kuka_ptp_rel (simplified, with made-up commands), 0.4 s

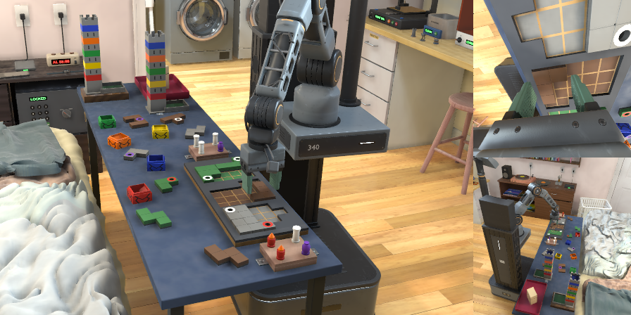R joints 39 34 105 0 40 135, 413 -284 48, 0 0 -100, 10 -100 0, 62. Torso joints 358. Base. Camera 1619 -698 707, -87 25 -42, 26 96 3

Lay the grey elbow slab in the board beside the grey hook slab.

PTP_REL {A1 7.68, A2 -2.10, A3 0.82, A4 0.10, A5 1.17, A6 -28.32}
GRIP(45.6)
